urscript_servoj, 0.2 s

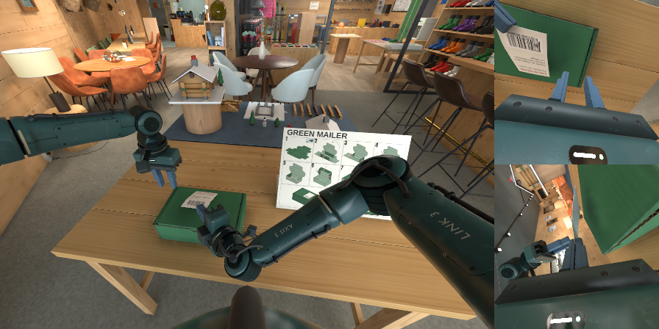R joints 79 5 -125 103 -22 -68 40, 454 131 150, 79 59 -19, -25 3 -97, 0. L joints 97 41 -108 82 97 -78 31, 534 244 177, 0 0 -100, 15 99 0, 30. Torso joints 449. Base. Head 0 39. Camera 115 1 589, 78 0 -63, 0 -100 0
servoj([1.3715, 0.0812, -2.1864, 1.7945, -0.3909, -1.1937, 0.6920]) # right
rq_move(254) # right
servoj([1.6874, 0.7108, -1.8789, 1.4355, 1.6905, -1.3559, 0.5455]) # left
rq_move(186) # left
set_torso([0.449])
set_base([0.000, 0.000, 0.0000])
set_head([-0.0004, 0.6794])

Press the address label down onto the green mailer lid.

servoj([1.3294, 0.0674, -2.2039, 1.7506, -0.4178, -1.1959, 0.7107]) # right
servoj([1.6533, 0.5556, -1.8728, 1.3593, 1.6935, -1.3333, 0.6239]) # left
set_torso([0.452])
set_base([0.000, 0.000, 0.0001])
set_head([-0.0021, 0.6796])
